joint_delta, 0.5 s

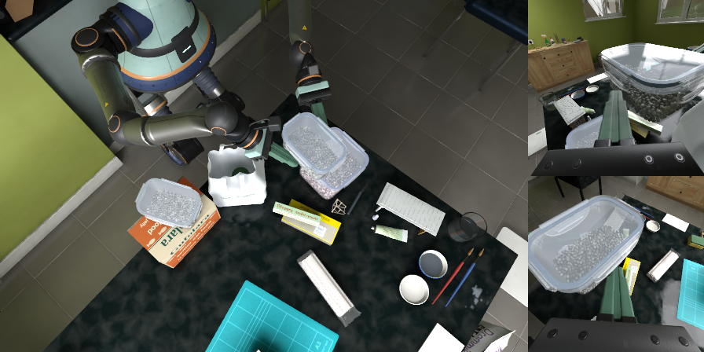R joints 94 26 -59 62 -106 74 4, 684 -140 1044, 62 36 -69, 49 -87 -1, 0. L joints 113 16 -118 72 39 -14 -98, 702 -28 1036, 80 -55 -25, -57 -82 -1, 0. Torso joints 212. Camera 838 -451 1841, -22 28 -94, 76 64 1

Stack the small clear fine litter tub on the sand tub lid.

R491672577624632594382500 L545445564597502428525501
